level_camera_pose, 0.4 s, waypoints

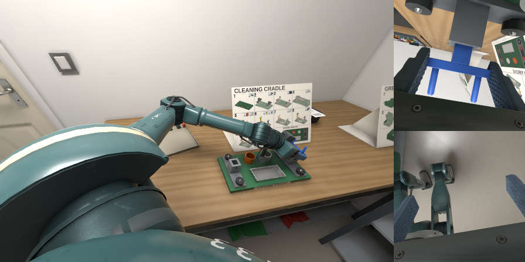R 435 145 -134, 0 100 0, 65 0 -76, 110. L 384 371 367, 86 50 14, -16 1 99, 71. Base. Head 49 37. Camera 467, 0 60 80, 100 0 0
R609536217500600500565500424110 L596593342586550514484501599071 B500500500 E500500

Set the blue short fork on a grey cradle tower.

L596593341585550513484500599083
